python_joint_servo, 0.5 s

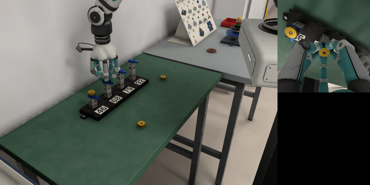R joints 9 54 88 -2 39 131, 636 -108 116, 1 0 -100, -75 -66 0, 22, tips 0 -19 146, 19 -6 147, 12 16 146, -11 15 146, -17 -5 146. Torso joints 870. Base. Camera 295 741 599, 20 -83 -53, -97 -22 -2
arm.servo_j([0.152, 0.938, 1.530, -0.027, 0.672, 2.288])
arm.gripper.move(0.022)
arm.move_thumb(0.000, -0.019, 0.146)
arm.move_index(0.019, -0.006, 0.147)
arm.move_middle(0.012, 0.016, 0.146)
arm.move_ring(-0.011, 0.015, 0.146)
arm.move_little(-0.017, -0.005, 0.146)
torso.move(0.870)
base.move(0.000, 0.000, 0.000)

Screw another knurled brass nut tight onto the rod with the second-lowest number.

arm.servo_j([0.152, 0.941, 1.518, -0.024, 0.688, 2.920])
arm.gripper.move(0.007)
arm.move_thumb(0.000, -0.007, 0.140)
arm.move_index(0.000, -0.001, 0.136)
arm.move_middle(0.000, 0.001, 0.136)
arm.move_ring(0.001, 0.002, 0.136)
arm.move_little(0.000, -0.001, 0.137)
